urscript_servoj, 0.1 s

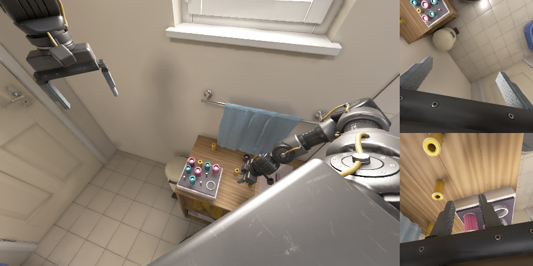R joints 51 71 -115 115 -11 -28 68, 310 -384 122, 26 22 -94, -63 78 1, 41. L joints 131 0 -118 73 -78 47 158, 556 64 626, 0 0 -100, 0 100 0, 110. Torso joints 874. Base. Camera 119 -38 866, 58 -31 -76, -47 -88 0
servoj([0.8925, 1.2478, -2.0034, 2.0155, -0.1975, -0.4828, 1.1933]) # right
rq_move(160) # right
servoj([2.2910, -0.0058, -2.0632, 1.2679, -1.3538, 0.8287, 2.7514]) # left
rq_move(0) # left
set_torso([0.874])
set_base([0.000, 0.000, 0.0000])

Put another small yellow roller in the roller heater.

servoj([0.8329, 1.3315, -2.0192, 1.9346, -0.1138, -0.3333, 1.0345]) # right
servoj([2.2903, -0.0068, -2.0650, 1.2656, -1.3537, 0.8294, 2.7494]) # left
set_base([0.000, 0.000, 0.0001])
